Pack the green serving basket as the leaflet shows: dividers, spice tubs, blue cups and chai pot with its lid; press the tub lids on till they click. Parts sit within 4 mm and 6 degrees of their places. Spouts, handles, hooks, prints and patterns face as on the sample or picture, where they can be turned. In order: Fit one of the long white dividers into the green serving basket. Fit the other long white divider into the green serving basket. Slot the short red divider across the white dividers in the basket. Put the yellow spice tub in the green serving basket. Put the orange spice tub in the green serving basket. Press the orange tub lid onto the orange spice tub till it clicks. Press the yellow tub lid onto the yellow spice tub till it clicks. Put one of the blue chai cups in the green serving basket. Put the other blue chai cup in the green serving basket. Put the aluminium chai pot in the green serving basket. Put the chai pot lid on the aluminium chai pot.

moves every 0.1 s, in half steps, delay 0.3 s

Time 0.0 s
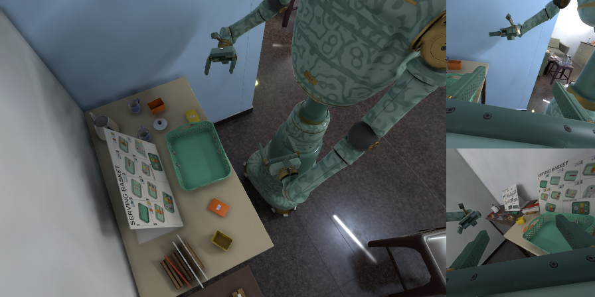C563 R493743468479507402408533522110e557689516 L549743383474507596596503526110e608690359

hold
B501501497
B502503490
B503507480
B505510470
B508513461
B510516452
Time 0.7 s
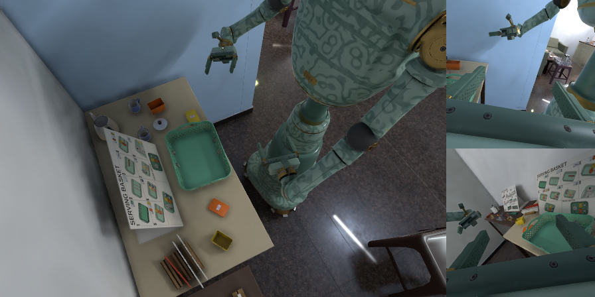C563 R495743470476507403409533525110e559689516 L547743384476507597597503523110e606690357

B511518444
B513521437
B514523431
B515524427
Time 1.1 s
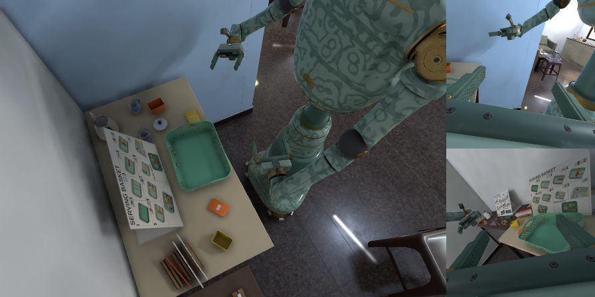C563 R500743475465507407412533535110e568689514 L542743384488507599599503512110e600690352

B516525423
B517526420
B517526419
B517526419
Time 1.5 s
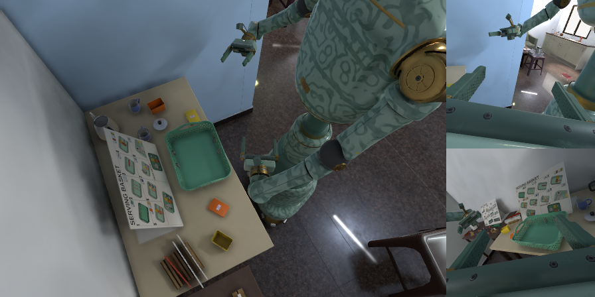C563 R511743484446507416422533553110e585689508 L533743386509507599600503491110e583690343

R500500500 B517525420
B516525423
B515524427
B513522433
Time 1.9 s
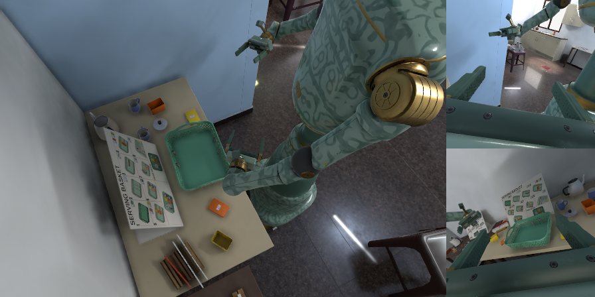C563 R526743491427507432437533570110e603689497 L524743390533507594594503467110e562690337

B512520439
B511517447
B509515455
B507512463
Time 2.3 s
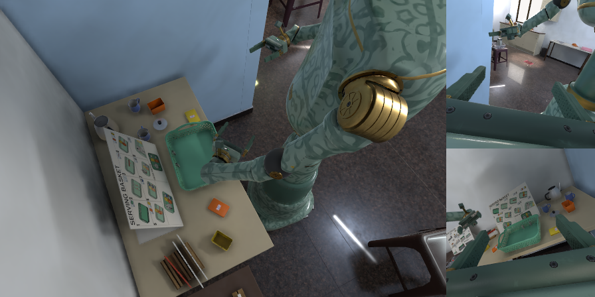C563 R540743494414507449453533582110e618689483 L516743396552507585585503448110e541690336

B505509473
B504506483
B502503492
hold
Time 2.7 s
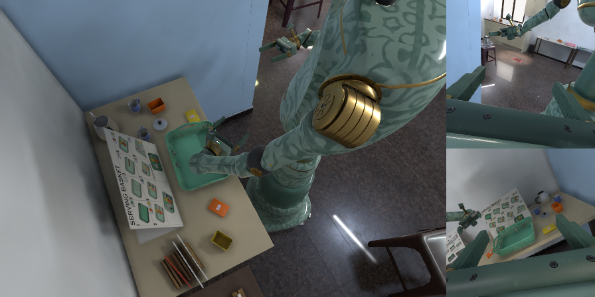C563 R549743495408507461465533588110e626689471 L512743401563507577577503436110e527690338

hold
hold
hold
hold
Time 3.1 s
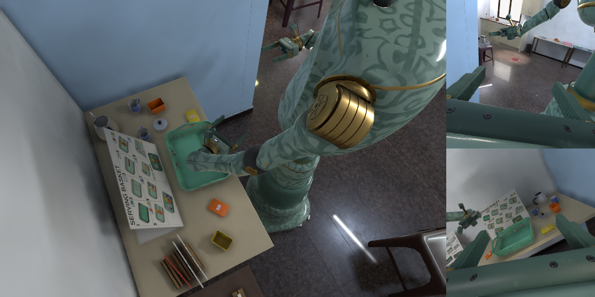C563 R550743495408507462466533588110e626689470 L512743402564507576576503435110e526690339

hold
hold
hold
hold
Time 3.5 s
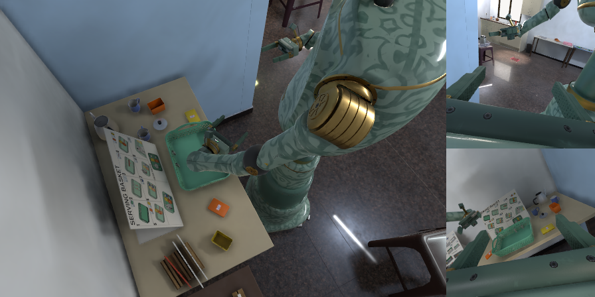C563 R550743495408507462466533588110e626689470 L512743402564507576576503435110e526690339

Le506508495
R500498500
Re512508495 Le514518488
Re513512494 L500498500e517524486
Re515516493 Le519528486
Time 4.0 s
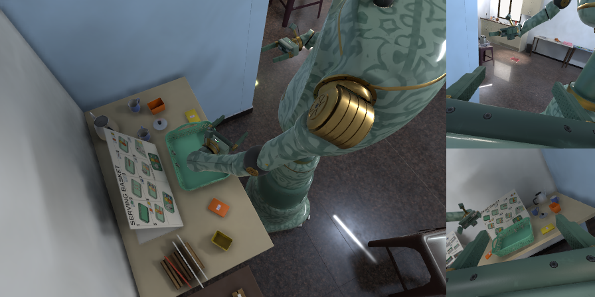C563 R550743495408507462466533588110e627689470 L512743402564507576576503435110e526691338

Re518516493 Le517528486
Re518518493 Le517530483
Re519520491 L499498498e517532483
Re519522491 Le517534483
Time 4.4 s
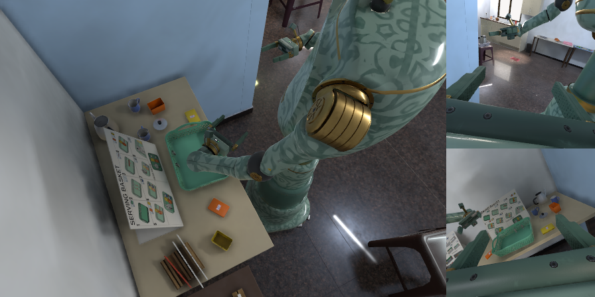C563 R550743495408507462466533588110e630692469 L512743402564507576576503435110e530697335

R500498500e519524491 L500498500e516536481
Re522526492 Le516538481
Re522526492 L500498500e514540483
Re520528493 Le513542481
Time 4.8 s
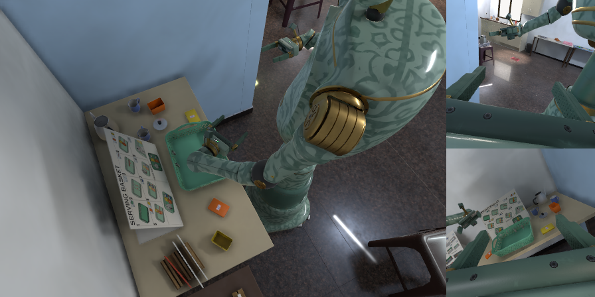C563 R550743495408507462466533588110e633695467 L512743402564507576576503435110e533702332

Re520530493 Le510542481
Re520532493 Le508544482
R500498500e520532493 Le507544483
Re519532494 Le504544483
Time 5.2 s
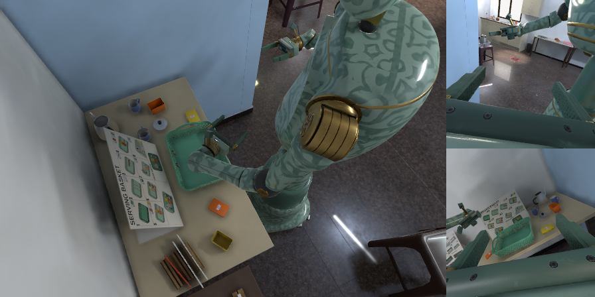C563 R550743495408507462466533588110e639703465 L512743402564507576576503435110e536713327

Re517532496 Le504542483
Re515532495 L500498500e503542485
Re515532495 Le501540486
Re513530497 Le500540487
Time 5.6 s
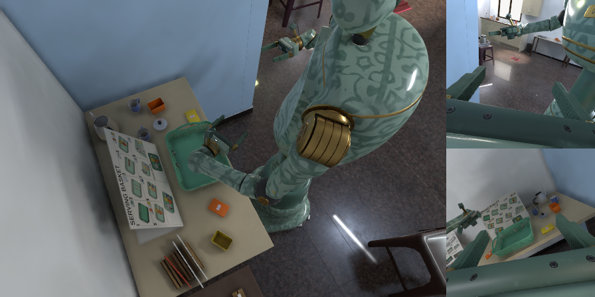C563 R550743495408507462466533588110e642708464 L512743402564507576576503435110e537720324

Re513530500 Le498540489
Re511532498 Le497540487
Re511532498 Le495540488
Re510532499 Le495540491
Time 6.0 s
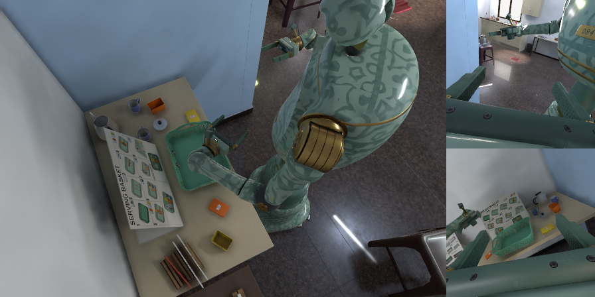C563 R550743495408507462466533588110e645715463 L512743402564507576576503435110e538729321

Re510530499 L498498501e495538491
R500500500e508530501 L498500501e492538491
Re508532501 Le492540491
Re508532501 Le492540491
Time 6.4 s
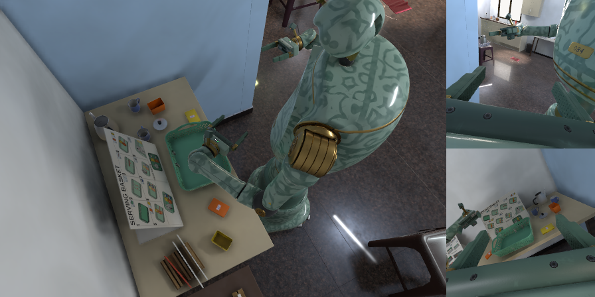C563 R550743495408507462466533588110e648723463 L512743402564507576576503435110e536740318

Re507532502 Le491540492
Re507532502 Le490540495
Re504532502 Le490540495
Re504532502 Le488538495
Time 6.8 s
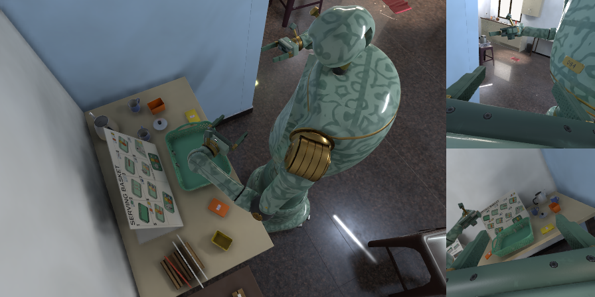C563 R550743495408507462466533588110e650728463 L512743402565507576576503435110e535746317

R498500501e504530502 Le488538495
Re503526503 Le489532496
Re503522503 Le490528498
Re503518500 Le492524499
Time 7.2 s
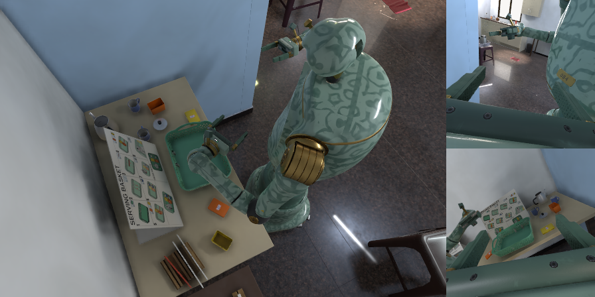C563 R550743495408507462466533588110e651735463 L512743402565507576576502435110e532755316

Re503518500 L500502500e493520498
Re501514502 Le493518498
Re501512502 Le494516500
hold
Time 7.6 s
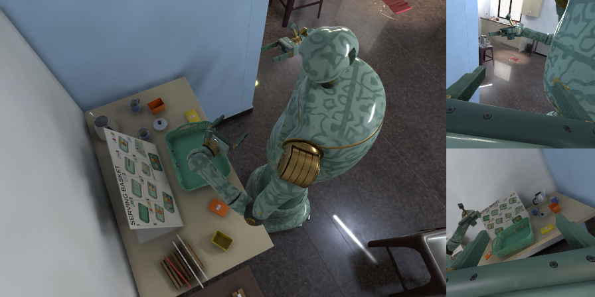C563 R550743495408507462466533588110e652740464 L512743402565507576576502435110e530761315

Re500508500 Le496508498
R502502499
hold
R500500500
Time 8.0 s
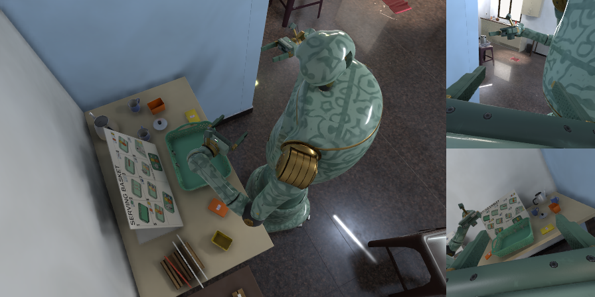C563 R550743495408507462466533588110e652742465 L512743402565507576576503435110e528764315

hold
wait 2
L500504500501500504500
L499510498500500513500
L499520496502502524500e492498491
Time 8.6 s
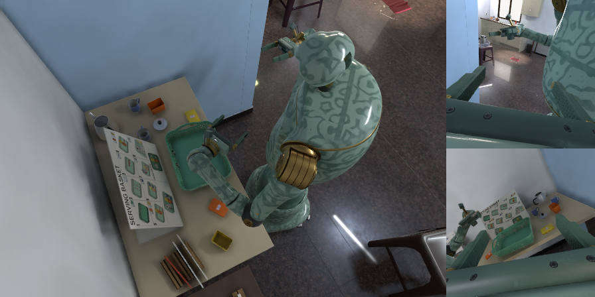C563 R550743495408507462466533588110e652743465 L512743402565506576576503435110e528765315

L496532493504506536500e487494485
L494544490505510546500e483490483
L491552484506514556500e480486480
L486560478505518564500e479484476
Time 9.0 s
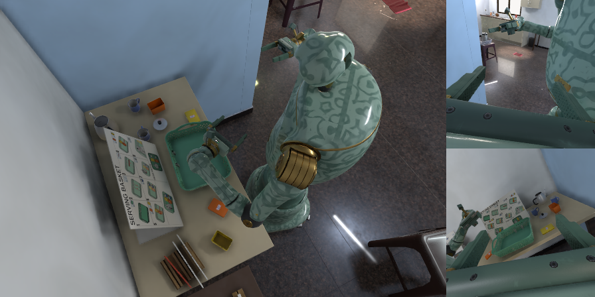C563 R550743495408507462466533588110e652743465 L511747401564516575573517434110e527764313

L480566470506526574500e476482473
L472570461505534580500e472478471
L464572449502542582500e473474468
L455570439499552585500e473470468
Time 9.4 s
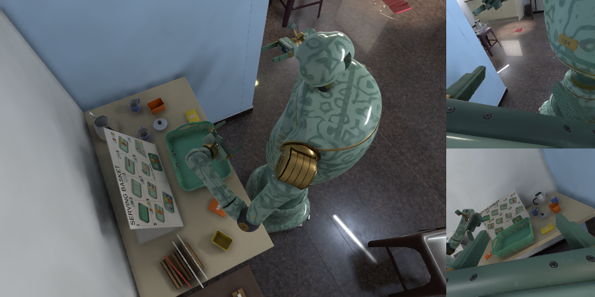C563 R550743495408507462466533588110e652743465 L509758397561538569553545428110e524762310

L447568429497562585500e471468467
L439562420494570582500e473466465
L431554411487578577500e474464464
L428542404481584569500e476460466
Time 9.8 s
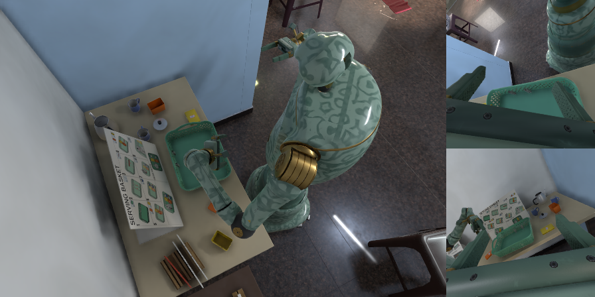C563 R550743495408507462466533588110e652743465 L501774386547571551491562422110e518757304

L425528401474586562500e478460466
L422516398469586553500e480460464
L424506397464584544500e483462468
L429494400459580535500e487462469
